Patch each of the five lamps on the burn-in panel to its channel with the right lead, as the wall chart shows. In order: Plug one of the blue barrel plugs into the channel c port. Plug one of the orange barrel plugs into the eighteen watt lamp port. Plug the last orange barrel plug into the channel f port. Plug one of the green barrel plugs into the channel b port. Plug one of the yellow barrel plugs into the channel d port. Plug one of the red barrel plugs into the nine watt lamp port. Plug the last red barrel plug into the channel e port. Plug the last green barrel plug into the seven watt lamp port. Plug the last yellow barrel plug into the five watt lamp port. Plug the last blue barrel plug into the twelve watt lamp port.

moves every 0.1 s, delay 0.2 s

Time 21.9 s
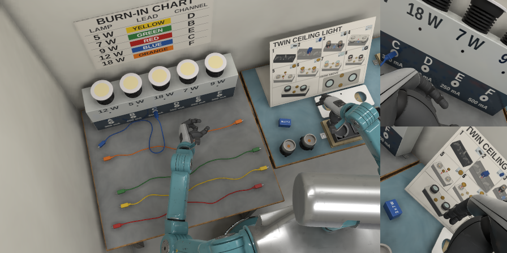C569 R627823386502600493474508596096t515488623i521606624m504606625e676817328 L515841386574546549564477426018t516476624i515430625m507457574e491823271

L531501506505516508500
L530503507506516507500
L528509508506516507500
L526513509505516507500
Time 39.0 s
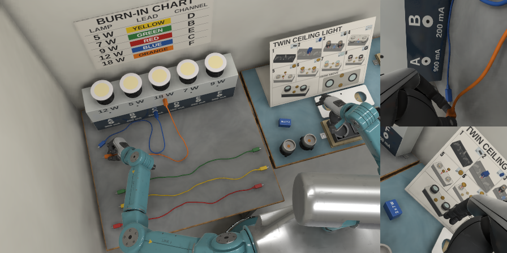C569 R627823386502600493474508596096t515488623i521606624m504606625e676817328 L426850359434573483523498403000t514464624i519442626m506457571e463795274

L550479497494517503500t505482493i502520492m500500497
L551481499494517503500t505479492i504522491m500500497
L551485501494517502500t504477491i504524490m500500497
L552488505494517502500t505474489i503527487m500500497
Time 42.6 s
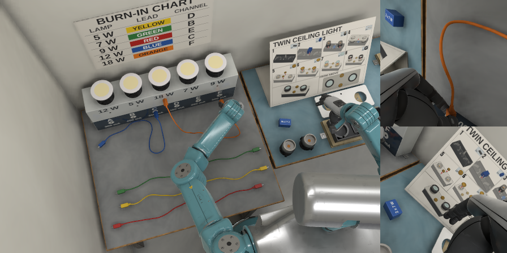C569 R627823386502600493474508596096t515488623i521606624m504606625e676817328 L535848411452565559415450485001t517464624i516441626m506455562e501795323

L498500505
L498500505t500488496
L498500505
hold
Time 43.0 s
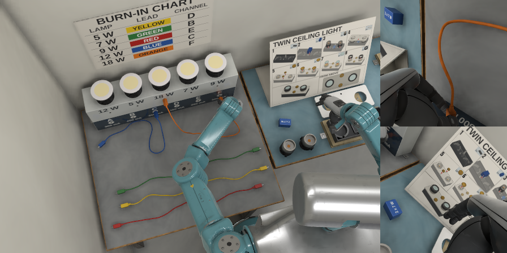C569 R627823386502600493474508596096t515488623i521606624m504606625e676817328 L535848414453565559414450487001t517464624i516441626m506455562e502794324

Lt500486495i503516494
Lt499483494i503519493
Lt500481493i504521492
L498500502t500477491i504524490
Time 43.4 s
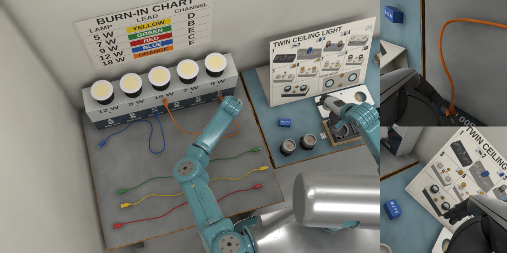C569 R627823386502600493474508596096t515488623i521606624m504606625e676817328 L535848415453565559414450487001t517464624i516441626m506455562e503793324

L497499503t501475489i505527488
L496499504
L495500506
L494499507
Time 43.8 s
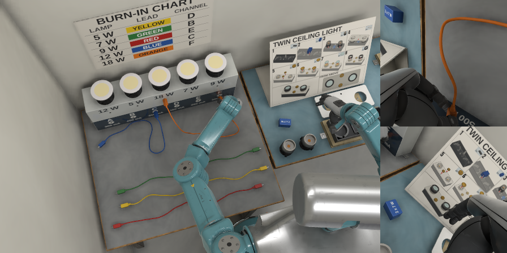C569 R627823386502600493474508596096t515488623i521606624m504606625e676817328 L534848415453565559414450487001t517464624i518441626m506455562e503793324

L494499507
L494499507
L495499507
L496499508
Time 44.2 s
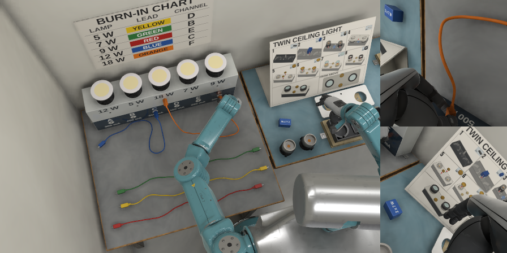C569 R627823386502600493474507596096t515488623i521606624m504606625e676817328 L534848415453566559414450487000t517463624i516441626m506455562e503793325

L496500508
L497501505
L498501502
L499500501
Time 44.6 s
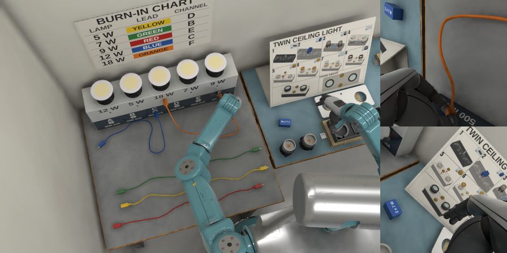C569 R627823386502600493474507596096t515488623i521606624m504606625e676817328 L534848416453566559414450487000t517463624i516441626m506455562e504793325

L499500501
L499500501
Lt500476490
hold
Lt500482493i504521491
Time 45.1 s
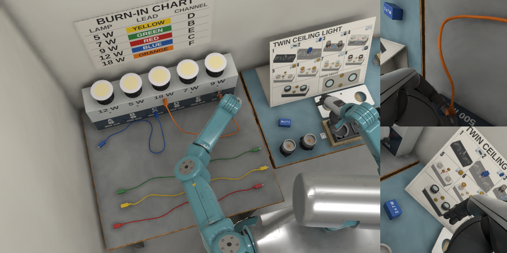C569 R627823386502600493474508596096t515488623i521606624m504606625e676817328 L534848416453565559414450487000t517463624i516441626m506455562e504793325

Lt500494498i501507498
L499500502t500501500i499500500
Lt500501500i499499500
L500499500t500502500i499499500
L506491492500499500500t500502500i499498500
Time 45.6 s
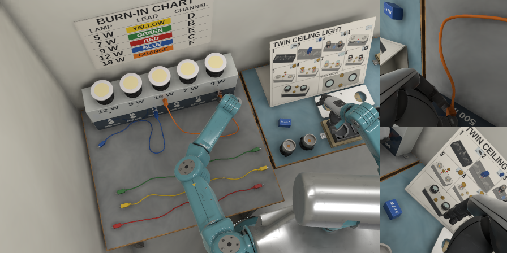C569 R627823386502600493474508596096t515488623i521606624m504606625e676817328 L534848416453565559414450487002t517464624i516440626m506455562e504793325

L512483481501498500500t500506500i499495499m500500502
L513478469502492499500t499510500i499491498m500503504
L508478461504485497500i500493499m500501505
L492485459505482496500t499506500m500501508
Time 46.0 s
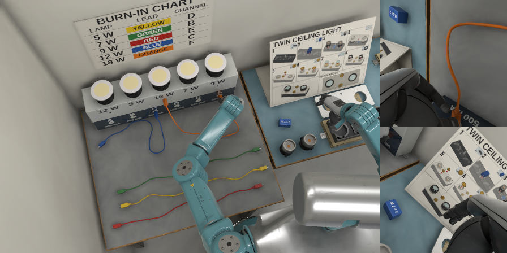C569 R627823386502600493474508596096t515488623i521606624m504606625e676817328 L536844413452565559415450485006t517467624i515437626m506455563e501793324

L474493460506482496500
L462499464505481497500t499501500m500500506e468508468
L458501467505481497500m500500502
L458502468505482497500m500500502
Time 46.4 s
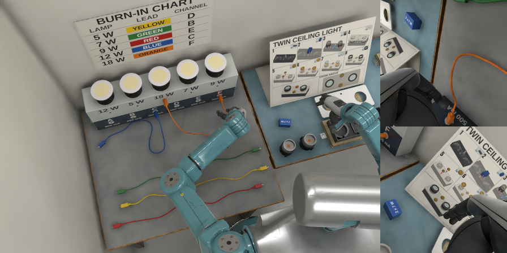C569 R627823386502600493474508596096t515488623i521606624m504606625e676817328 L533837396443564552418457462017t516476624i515430625m506457571e490798314

L458502468505482497500
L457502469506481497500
L457502469506482497500
L457502469505482497500
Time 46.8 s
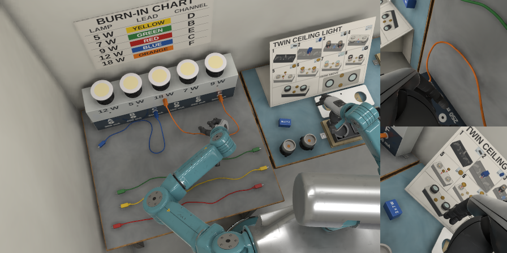C569 R627823386502600493474508596096t515488623i521606624m504606625e676817328 L514838382434563540429465439018t515476624i515430625m507457573e478800300

L457502469505482497500
L457502469505482497500
L457502469505482497500e482487466
L457501469505482497500e483483468
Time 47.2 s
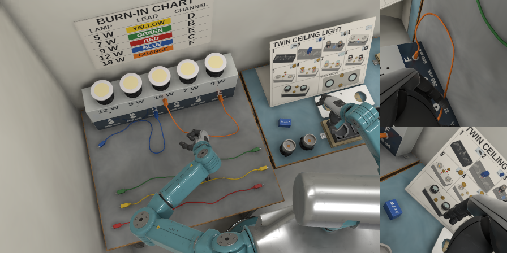C569 R627823386502600493474508596096t515488623i521606624m504606625e676817328 L496839368428564526447474419018t515476624i515430625m507457574e469799284

L457501469506482497500e485481468
L457502469506482497500
L457502469505482497500
L457501469505482497500
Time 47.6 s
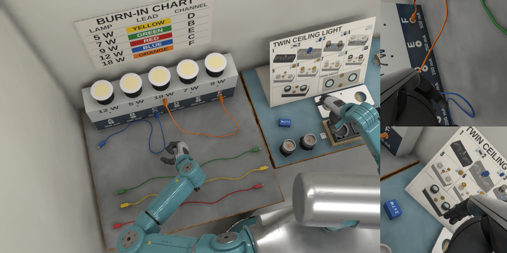C569 R627823386502600493474508596096t515488623i521606624m504606625e676817328 L477839355426566512469483406018t515476624i515430625m507457574e461792269

L456501469505482497500
L456502468505482497500
L457504469505482497500
L460508472505483497500
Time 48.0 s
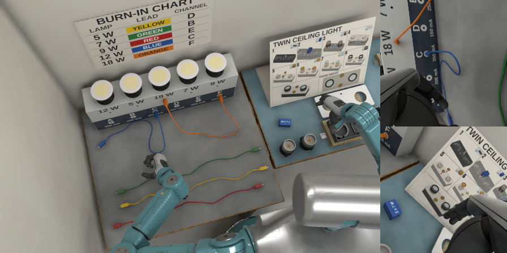C569 R627823386502600493474508596096t515488623i521606624m504606625e676817328 L458840341428570498494492401018t515476624i515430625m507457574e456782257

L465514475505484497500
L477520484503490498500
L489522493501496499500
L496515497
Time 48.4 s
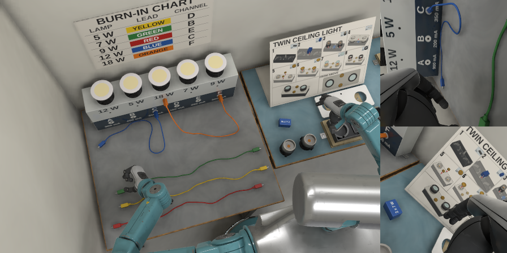C569 R627823386502600493474508596096t515488623i521606624m504606625e676817328 L441844329434574486519499402018t515476624i515430625m507457574e455772251

L500506499
hold
hold
L500507499500497500500
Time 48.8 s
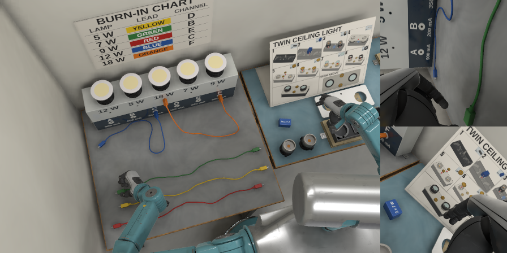C569 R627823386502600493474508596096t515488623i521606624m504606625e676817328 L438850327435574485523500403018t515476624i515430625m507457574e455774251

L500515498500494500500
L500518498500495500500
L500515499500497500500
L499512500
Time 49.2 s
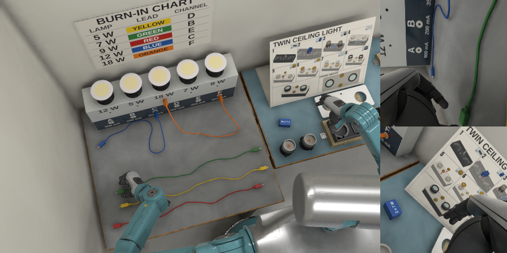C569 R627823386502600493474508596096t515488623i521606624m504606625e676817328 L438853326436575482527500404018t515476624i515430625m507457574e456778252

L500510500
hold
L500502500500500500500
L500502500t501497500i501503500
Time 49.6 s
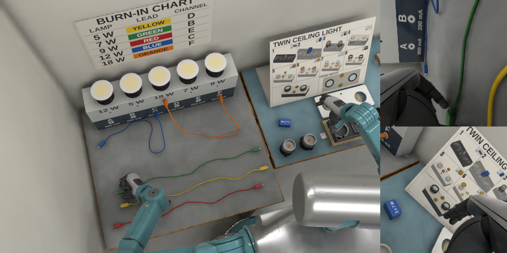C569 R627823386502600493474508596096t515488623i521606624m504606625e676817328 L438859326436574480530500404018t515476624i515430625m507457574e457782253

Lt501493499i501507499m500500498
Lt502487497i502513497m500500497
L500503499t502480494i503521494m500500497
Lt502479493i503522492m500500497
L501503499t502483495m500500497
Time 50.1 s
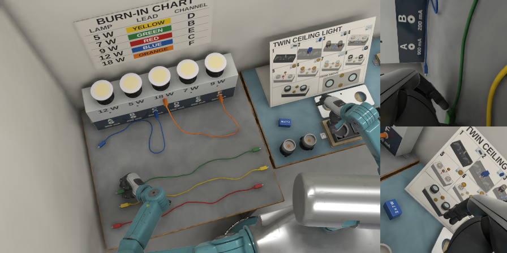C569 R627823386502600493474508596096t515488623i521606624m504606625e676817328 L438859326436574480530500404010t515470623i516434625m507457572e457783253

Lt502484495i503517494m500500497
Lt502484494i503518493m500500497
Lt502483494i503519493m500500497
Lt503482493i504520492m500500497
